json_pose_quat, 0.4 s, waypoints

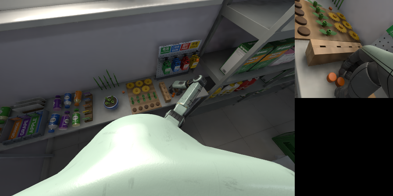R 551 -329 843, 0 0 -100, 67 74 0, 33, tips 19 30 149, 31 82 150, 8 82 150, -13 48 80. Base. Camera 96 -10 1607, 50 -7 -87, -14 -99 0
{"arm": {"position": [0.551, -0.329, 0.843], "rotation": [0.000, -0.361, -0.933, -0.001], "gripper": 0.033, "thumb": [0.019, 0.030, 0.149], "index": [0.031, 0.082, 0.150], "middle": [0.008, 0.082, 0.150], "ring": [-0.013, 0.048, 0.080]}, "base": [0.000, 0.000, 0.000]}

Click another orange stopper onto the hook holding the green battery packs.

{"arm": {"position": [0.552, -0.329, 0.836], "rotation": [-0.001, -0.361, -0.933, -0.001], "gripper": 0.032, "thumb": [0.020, 0.030, 0.149], "index": [0.031, 0.080, 0.150], "middle": [0.008, 0.081, 0.150], "ring": [-0.013, 0.048, 0.079]}}
